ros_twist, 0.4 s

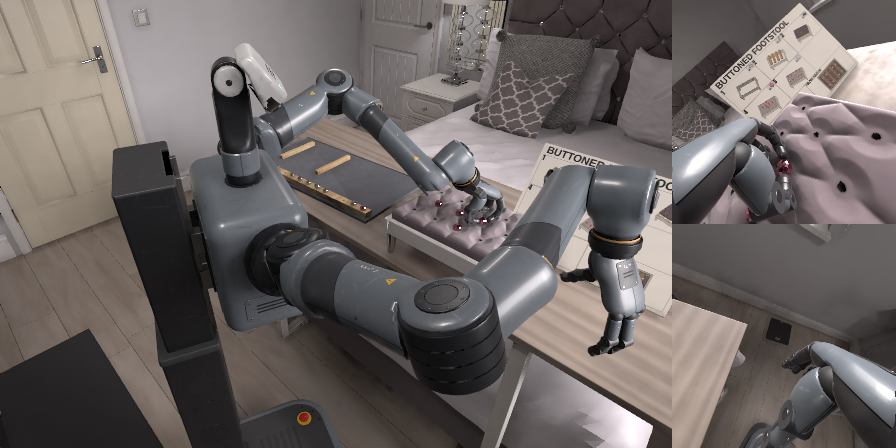R 515 -393 243, 2 45 -89, 0 -89 -45, 96, tips 17 -13 122, 29 102 125, 6 107 124, -18 107 121. L 627 0 141, 1 0 -100, -100 -7 -1, 10, tips 17 -28 107, 26 -64 109, 6 -45 64, -14 -43 56. Base. Camera -55 -713 767, 31 77 -56, 92 -38 -2

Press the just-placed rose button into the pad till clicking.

right_twist: {linear: {x: 0.000, y: 0.000, z: 0.000}, angular: {x: 0.00, y: 0.00, z: 0.00}}
right_gripper: {position: 0.096}
right_thumb: {thumb_x: 0.000, thumb_y: 0.000, thumb_z: 0.000}
right_index: {index_x: 0.000, index_y: 0.000, index_z: 0.000}
right_middle: {middle_x: 0.000, middle_y: 0.000, middle_z: 0.000}
right_ring: {ring_x: 0.000, ring_y: 0.000, ring_z: 0.000}
left_twist: {linear: {x: 0.013, y: 0.002, z: 0.032}, angular: {x: 0.00, y: 0.00, z: 0.00}}
left_gripper: {position: 0.014}
left_thumb: {thumb_x: 0.000, thumb_y: 0.006, thumb_z: 0.000}
left_index: {index_x: 0.001, index_y: -0.009, index_z: 0.000}
left_middle: {middle_x: 0.000, middle_y: 0.000, middle_z: 0.015}
left_ring: {ring_x: -0.001, ring_y: 0.001, ring_z: 0.012}
cmd_vel: {linear: {x: 0.000, y: 0.000}, angular: {z: 0.000}}
